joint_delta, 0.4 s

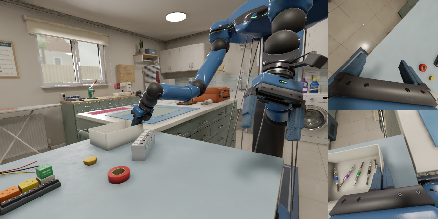R joints -27 41 57 -40 -92 -99, 680 -71 51, 35 -54 -77, -84 -54 0, 7. L joints 34 10 131 1 -111 -144, 442 459 143, 42 27 -87, 87 -39 30, 94. Torso joints 695. Camera 775 722 256, -30 -94 -17, -95 31 -4

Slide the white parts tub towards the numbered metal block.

R500457574498475480493
